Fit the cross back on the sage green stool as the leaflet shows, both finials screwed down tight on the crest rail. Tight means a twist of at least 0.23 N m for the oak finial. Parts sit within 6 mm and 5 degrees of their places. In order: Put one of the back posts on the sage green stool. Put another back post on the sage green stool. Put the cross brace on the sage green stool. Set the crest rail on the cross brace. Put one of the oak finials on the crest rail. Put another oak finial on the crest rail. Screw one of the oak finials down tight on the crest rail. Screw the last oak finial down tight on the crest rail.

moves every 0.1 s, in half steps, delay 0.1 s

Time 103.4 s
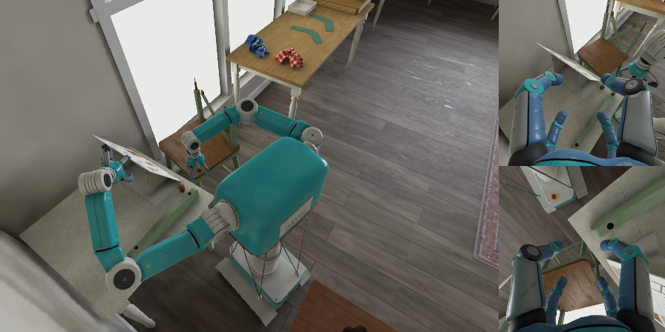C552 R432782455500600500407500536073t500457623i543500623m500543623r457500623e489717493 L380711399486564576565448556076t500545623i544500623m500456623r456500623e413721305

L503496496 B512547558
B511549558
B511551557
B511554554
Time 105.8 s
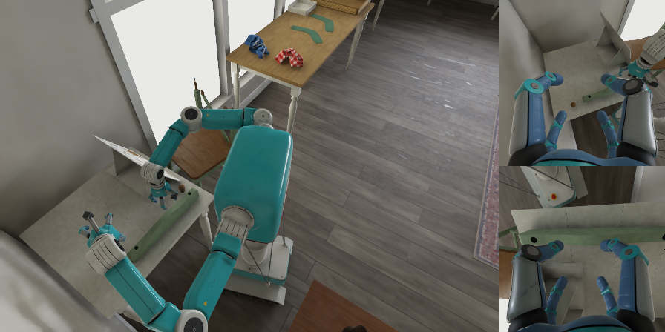C552 R403782414500600500401500483073t500457623i543500623m500543623r457500623e436718477 L387711340449564558528449581076t500545623i544500623m500456623r456500623e460721276

R492566491499498502500
R490578497 L502496504
R491582495497498503500 L498496506
R492576494 L497496503500502500500
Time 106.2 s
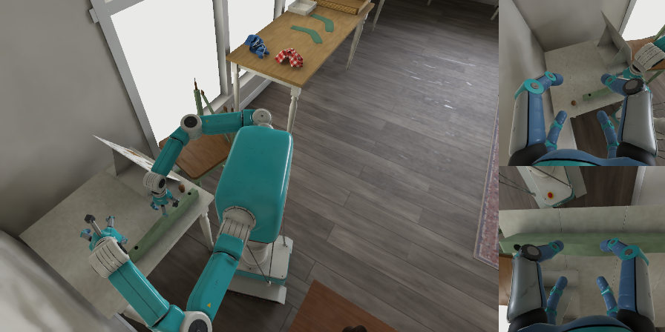C552 R402796412500600500402500483073t500457623i543500623m500543623r457500623e436726474 L387711340449564558528448581076t500545623i544500623m500456623r456500623e461721276

R498564496e505536481
R503552497
R501542496 L505498497
R500536497 L504498498500498500500
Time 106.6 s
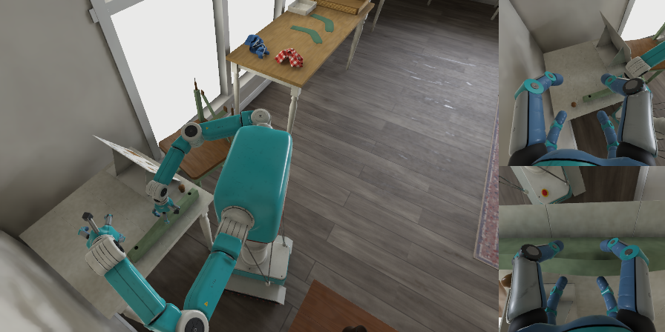C552 R400813412499600499402499483073t500457623i543500623m500543623r457500623e437737470 L385711341450564559529448581076t500545623i544500623m500456623r456500623e459720276

R501520498502498501500e505522497 L504498498
hold
L504496498
hold
